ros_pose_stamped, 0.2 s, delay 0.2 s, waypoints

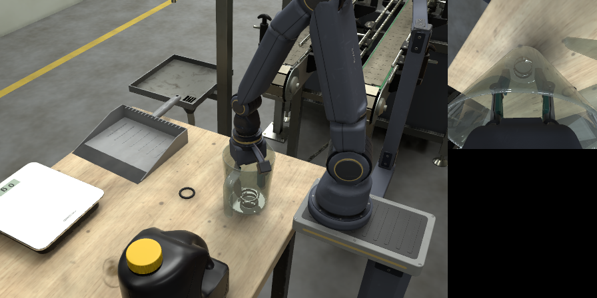R 325 -9 54, -7 0 -100, 64 77 -4, 48. Camera -18 732 782, 39 -70 -60, -88 -48 0
pose: {position: {x: 0.3249, y: -0.0095, z: 0.0544}, orientation: {x: -0.340, y: -0.940, z: 0.010, w: 0.033}}
gripper: {position: 0.0478}

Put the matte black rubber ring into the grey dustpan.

pose: {position: {x: 0.3281, y: -0.0079, z: 0.1393}, orientation: {x: -0.340, y: -0.940, z: 0.010, w: 0.033}}
